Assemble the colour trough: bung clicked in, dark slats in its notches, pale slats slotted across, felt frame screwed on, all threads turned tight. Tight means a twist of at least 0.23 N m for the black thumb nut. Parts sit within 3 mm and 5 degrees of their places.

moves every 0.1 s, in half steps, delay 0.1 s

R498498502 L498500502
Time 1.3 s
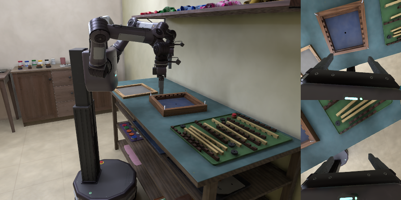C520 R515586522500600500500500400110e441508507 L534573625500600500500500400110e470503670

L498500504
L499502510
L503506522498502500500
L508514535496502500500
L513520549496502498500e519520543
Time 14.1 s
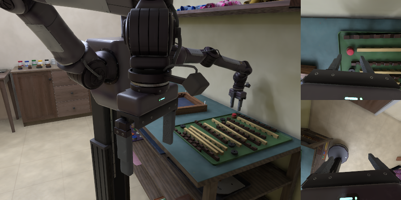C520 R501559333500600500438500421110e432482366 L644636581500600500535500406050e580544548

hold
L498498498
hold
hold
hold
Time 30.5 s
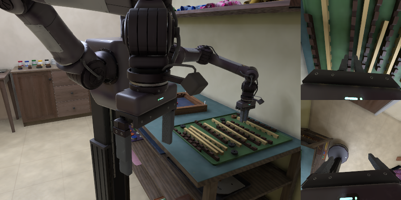C520 R500559334500600500438500421110e432482366 L641640540500600500410500457018e574542554

L498514502
L498530502
L496532502
L496528502e507504488
L496522500
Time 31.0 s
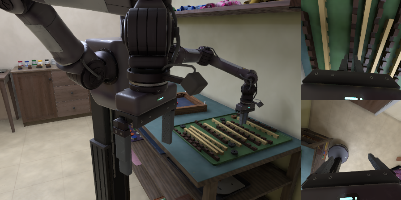C520 R500559333500600500438500421110e432482366 L641645541500600500410500457018e575544553

L498514500
hold
hold
L498498500500500498482
hold
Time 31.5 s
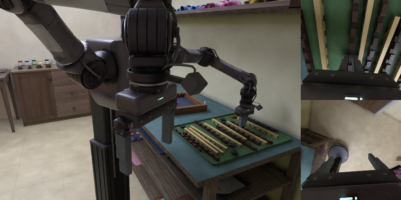C520 R500559334500600500438500421110e432482366 L641649541500600500410500457018e576544552

hold
L496498500
hold
hold
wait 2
L496484500
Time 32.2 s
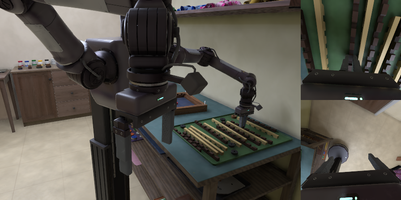C520 R500559334500600500438500421110e432482366 L641649541501600500410500457012e576544552

L496466500
L498444500
L498430500
L496426500
L496432498
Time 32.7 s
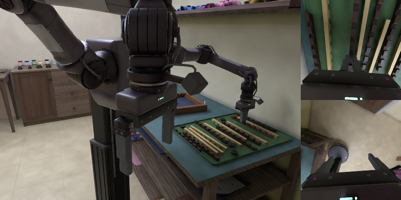C520 R500559334500600500438500421110e432482366 L641639541501600500410501457012e574541555

L498448498
L498464500
L498480500
hold
hold
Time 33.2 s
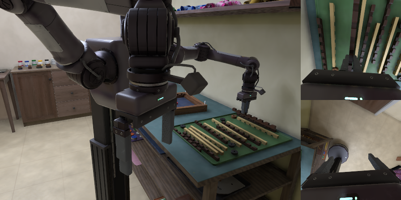C520 R500559334500600500438500421110e432482366 L641626541500600500410500457012e572538558

B499500501
B493504511
B483509528
B473514544
L493500514498500500500 B469516550
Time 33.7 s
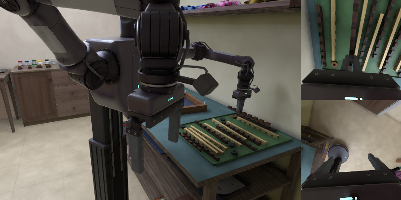C520 R506560338500600501443501418110e434482368 L635626554500600501412501452012e567538565

B471515546
B479511533
B490505515
B493504512
B486510526
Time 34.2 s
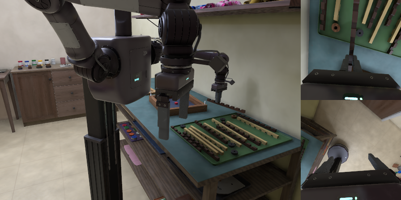C520 R515558359500600499454500411110e443482377 L616627588500600499419500442012e546538591

B476517543
B471521550
B473521546
B481515532
L505496486 B492506512
